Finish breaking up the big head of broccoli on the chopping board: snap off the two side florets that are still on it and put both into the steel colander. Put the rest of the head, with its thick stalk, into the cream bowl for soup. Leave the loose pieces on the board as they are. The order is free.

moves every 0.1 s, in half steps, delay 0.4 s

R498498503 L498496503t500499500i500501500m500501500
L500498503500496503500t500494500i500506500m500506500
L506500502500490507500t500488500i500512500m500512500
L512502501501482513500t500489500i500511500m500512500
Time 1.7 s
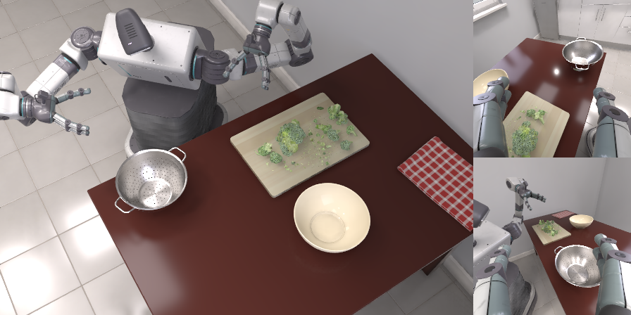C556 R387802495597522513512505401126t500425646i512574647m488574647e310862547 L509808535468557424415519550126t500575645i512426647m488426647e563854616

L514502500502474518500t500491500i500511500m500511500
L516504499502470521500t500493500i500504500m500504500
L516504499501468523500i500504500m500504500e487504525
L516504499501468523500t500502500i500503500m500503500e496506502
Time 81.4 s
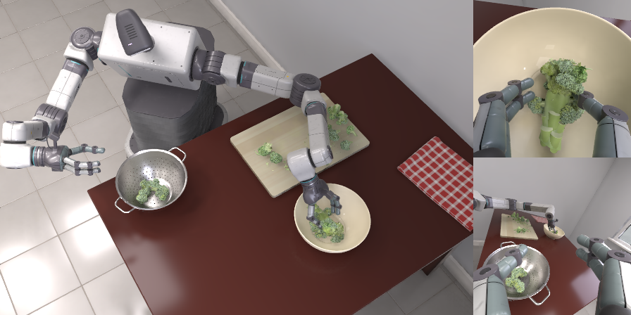C556 R399813459599510504508456410077t500452645i512546647m488546647e335864535 L579876445545579459427506432062t500541645i512462647m488463647e565849561

hold
hold
L490488503
L483480503
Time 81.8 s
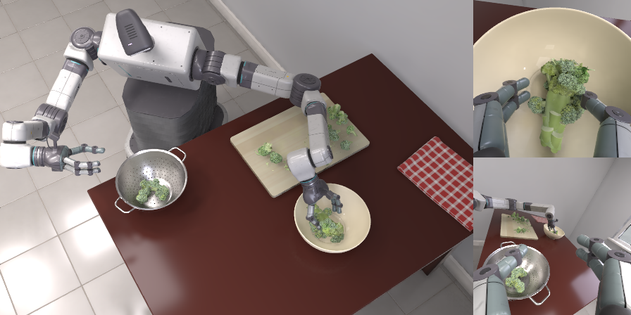C556 R399813459599510504508456410077t500452645i512546647m488546647e335864535 L579876445545579459427506432070t500544645i512457646m488457646e565849561

L480464508
L484448513
L486424520
L485406524
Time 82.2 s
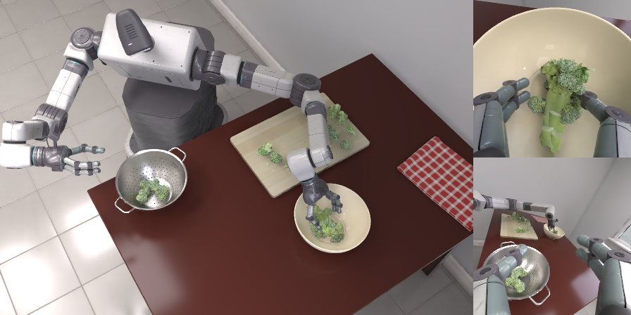C556 R399813459599510504508456410077t500452645i512546647m488546647e335864535 L579876444545579459427506432070t500544645i512457646m488457646e565848561

L485398528
L484394530
R498498503 L481400533
L481408533
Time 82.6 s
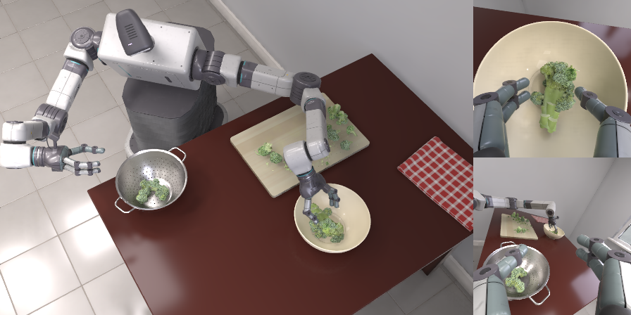C556 R399813459599510504508456410077t500452645i512546647m488546647e335864535 L575866446545579458427506432070t500544645i512457646m488457646e565846561

L485430528
L488454521
L494474513
hold
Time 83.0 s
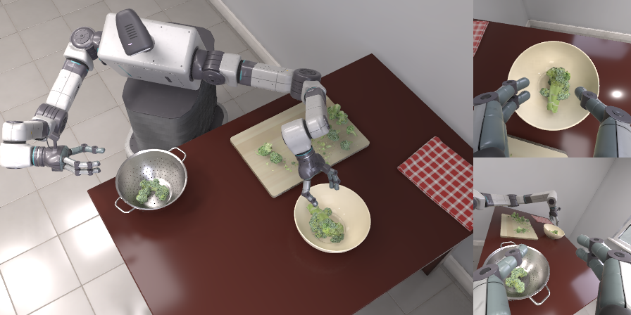C556 R399813459599510504508456410077t500452645i512546647m488546647e335864535 L572845452545579458427506432070t500544645i512457646m488457646e564839560

hold
hold
hold
hold
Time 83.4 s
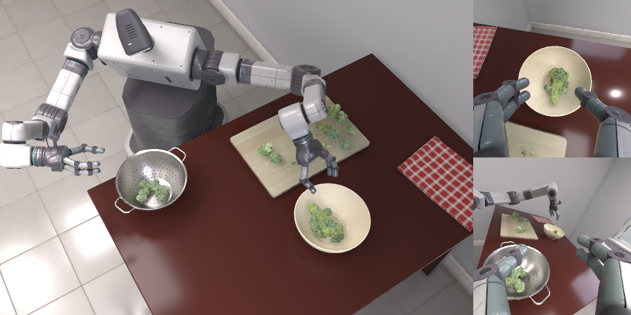C556 R399813459599510504508456410077t500452645i512546647m488546647e335864535 L569835456545579458427506432070t500544645i512457646m488457646e564834560

hold
hold
hold
hold
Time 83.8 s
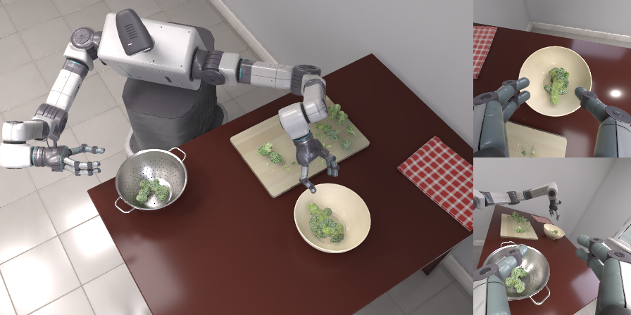C556 R399813459599510504508456410077t500452645i512546647m488546647e335864535 L569835456545579459427506432070t500544645i512457646m488457646e564834560

hold
hold
hold
hold
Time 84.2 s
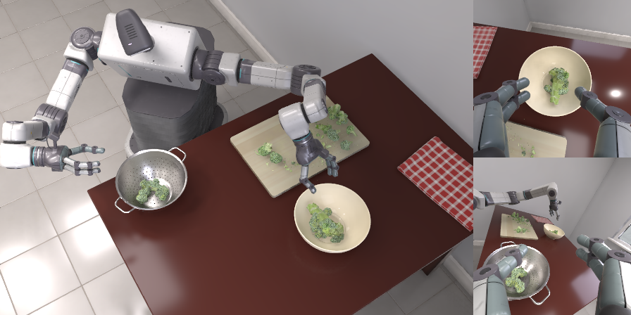C556 R399813459599510504508456410077t500452645i512546647m488546647e335864535 L569835456545579459427506432070t500544645i512457646m488457646e564834560

hold
hold
hold
hold
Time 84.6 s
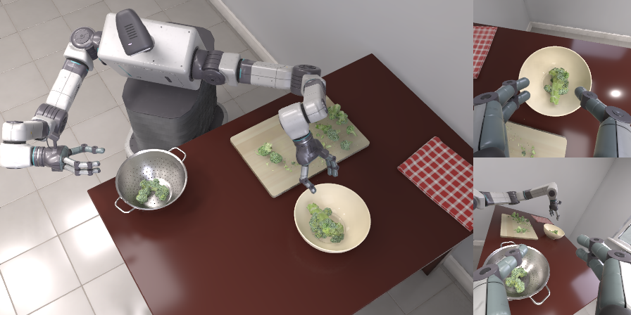C556 R399813459599510504508456410077t500452645i512546647m488546647e335864535 L569835456545579459427506432070t500544645i512457646m488457646e564834560

hold
hold
hold
hold
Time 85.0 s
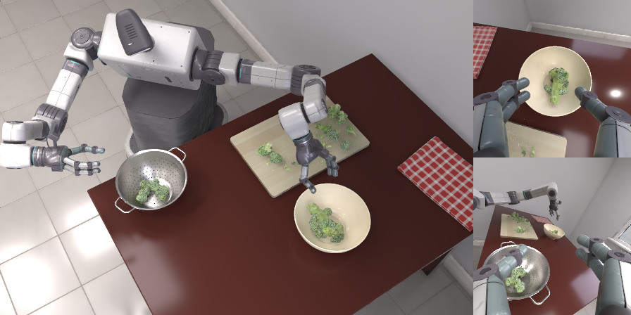C556 R399813459599510504508456410077t500452645i512546647m488546647e335864535 L569835456545579459427506432070t500544645i512457646m488457646e564834560

hold
hold
hold
hold
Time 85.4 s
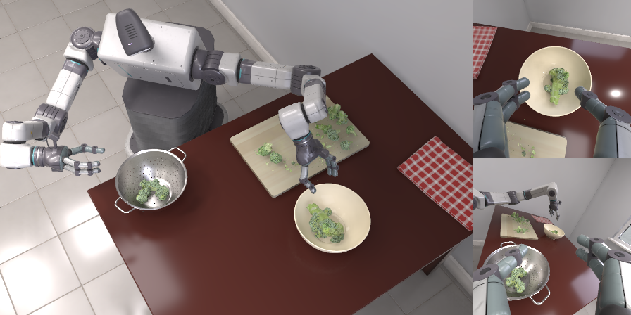C556 R399813459599510504508456410077t500452645i512546647m488546647e335864535 L569835456545579459427506432070t500544645i512457646m488457646e564834560

hold
hold
hold
hold
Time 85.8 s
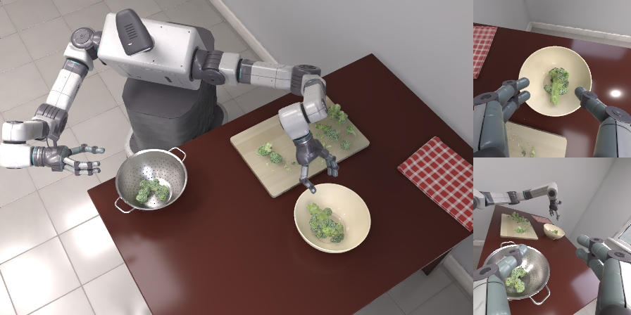C556 R399813459599510504508456410077t500452645i512546647m488546647e335864535 L569835456545579459427506432070t500544645i512457646m488457646e564834560

hold
hold
hold
hold
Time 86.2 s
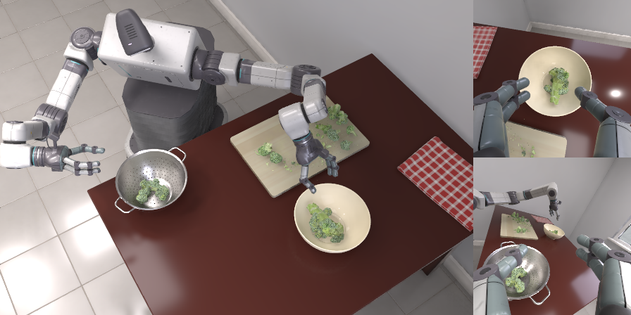C556 R399813459599510504508456410077t500452645i512546647m488546647e335864535 L569835456545579459427506432070t500544645i512457646m488457646e564834560

done
